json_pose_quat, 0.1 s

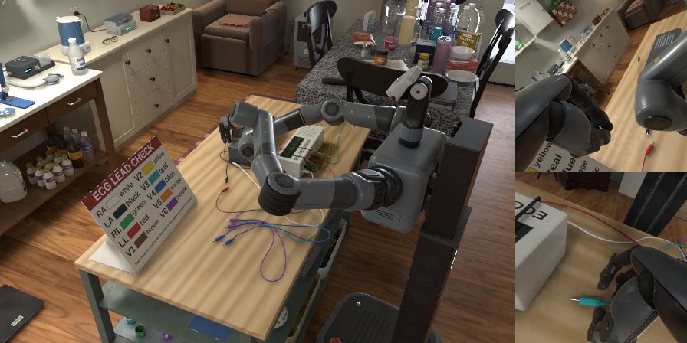R 541 -35 22, 13 -30 -95, -99 -10 -11, 12, tips 17 26 108, 26 66 109, 6 44 75, -13 40 66. L 618 140 289, 16 -10 -98, -84 51 -19, 0, tips 16 -41 122, 24 -52 125, 6 -51 125, -13 -52 121. Base. Camera -229 1270 1129, 45 -69 -57, -84 -55 0
{"right": {"position": [0.541, -0.035, 0.022], "rotation": [0.066, 0.727, -0.666, 0.151], "gripper": 0.012, "thumb": [0.017, 0.026, 0.108], "index": [0.026, 0.066, 0.109], "middle": [0.006, 0.044, 0.075], "ring": [-0.013, 0.040, 0.066]}, "left": {"position": [0.618, 0.140, 0.289], "rotation": [0.044, -0.487, 0.869, -0.083], "gripper": 0.000, "thumb": [0.016, -0.041, 0.122], "index": [0.024, -0.052, 0.125], "middle": [0.006, -0.051, 0.125], "ring": [-0.013, -0.052, 0.121]}, "base": [0.000, 0.000, 0.000]}

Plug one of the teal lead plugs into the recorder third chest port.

{"right": {"position": [0.540, -0.038, 0.019], "rotation": [0.064, 0.731, -0.663, 0.147], "thumb": [0.017, 0.027, 0.108], "index": [0.025, 0.066, 0.109], "middle": [0.006, 0.044, 0.074]}, "left": {"thumb": [0.016, -0.042, 0.121], "index": [0.024, -0.050, 0.124], "middle": [0.006, -0.051, 0.124]}, "base": [0.000, 0.000, 0.001]}
